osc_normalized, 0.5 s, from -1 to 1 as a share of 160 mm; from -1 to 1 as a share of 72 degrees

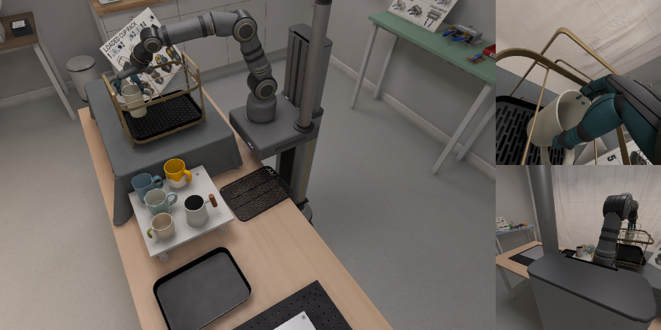R 552 -106 422, 3 -2 -100, 92 -39 3, 63, tips 13 0 105, 18 76 106, 3 77 105. Base. Camera 640 958 1095, -32 -59 -74, -88 48 -1

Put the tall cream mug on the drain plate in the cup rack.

[0.004, 0.002, -0.236, 0.000, 0.000, 0.000, -0.20, 0.000, 0.000, 0.000, 0.000, 0.000, 0.000, 0.000, 0.000, 0.000, 0.000, 0.000, 0.000]
